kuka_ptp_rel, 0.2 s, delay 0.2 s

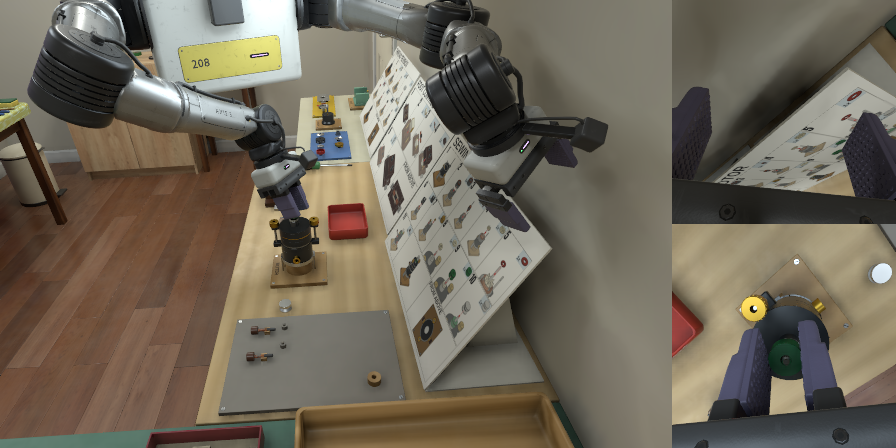R joints 89 6 -126 127 41 -64 -81, 314 37 960, 29 24 -93, 64 -77 0, 23. L joints 83 18 -82 56 46 -107 -139, 702 254 1131, 11 60 -79, 21 -79 -57, 94. Torso joints 526. Base. Camera 1088 -167 1415, -79 30 -53, 38 92 -5

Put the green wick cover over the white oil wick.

R: PTP_REL {A1 -0.19, A2 -0.05, A3 -0.13, A4 -0.18, A5 -0.20, A6 0.06, A7 0.02}
R: GRIP(33.0)
